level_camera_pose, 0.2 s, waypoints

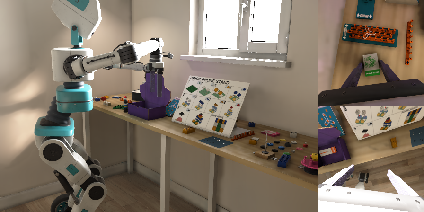R -14 282 1632, 0 100 0, 28 0 -96, 128. L -31 464 2254, 21 97 -15, -59 0 -81, 66. Base. Camera 480, 0 21 98, 100 -1 0
R496570658500600500528500404128 L492616814521597485441500419066 B500500500

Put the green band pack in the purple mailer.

L492616814521597485442500419063
